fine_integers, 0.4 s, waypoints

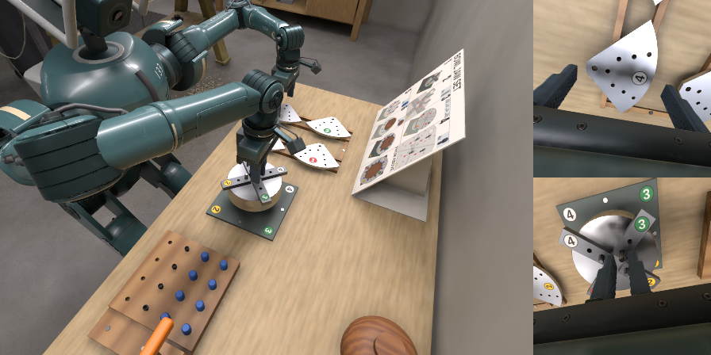R 413 -15 125, 0 0 -100, 0 -100 0, 16. L 331 365 58, 0 1 -100, 1 -100 -1, 110. Base. Camera 592 -429 617, -24 62 -75, 91 40 5
41315,-1525,12451,31371,-6,-51,1646,33112,36530,5799,-31356,-137,-37,11000,0,0,0

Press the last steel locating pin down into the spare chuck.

41381,-2853,12762,31292,-13,2,1646,33101,36532,5794,-31357,-138,-37,11000,-6,3,0
